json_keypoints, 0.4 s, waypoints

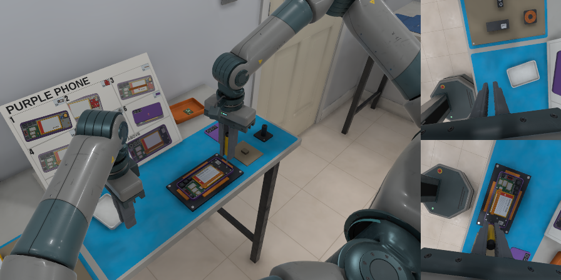R 512 42 928, 0 0 -100, 99 16 0, 14. L 513 372 939, 0 0 -100, 100 -2 0, 13. Base. Camera 83 537 1545, 53 -53 -66, -70 -71 0
{"right": {"points": [511.8, 42.7, 1048.1, 495.0, 39.6, 928.1, 528.7, 45.1, 928.1]}, "left": {"points": [513.2, 372.4, 1059.2, 529.6, 372.0, 939.2, 497.0, 372.8, 939.2]}, "base": [0.0, 0.0, 0.000]}

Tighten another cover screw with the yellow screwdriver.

{"right": {"points": [512.4, 42.2, 1050.7, 507.2, 33.6, 930.7, 517.4, 50.9, 930.7]}, "left": {"points": [513.4, 372.3, 1059.6, 529.2, 372.2, 939.5, 496.6, 372.6, 939.7]}, "base": [0.0, -0.2, -0.001]}
